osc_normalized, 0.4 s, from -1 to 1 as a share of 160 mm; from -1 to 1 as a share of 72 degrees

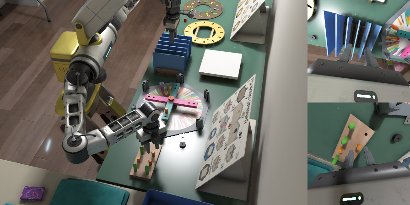R 360 -301 72, 0 0 -100, 75 66 0, 31. L 341 305 184, 0 0 -100, -7 -100 0, 41. Base. Camera 611 -1177 1227, -18 69 -70, 98 21 -5

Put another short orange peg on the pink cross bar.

[0.001, 0.004, -0.166, 0.000, -0.001, -0.007, 0.44, 0.000, 0.000, 0.000, 0.000, 0.000, 0.000, 0.25, 0.000, 0.000, 0.000]
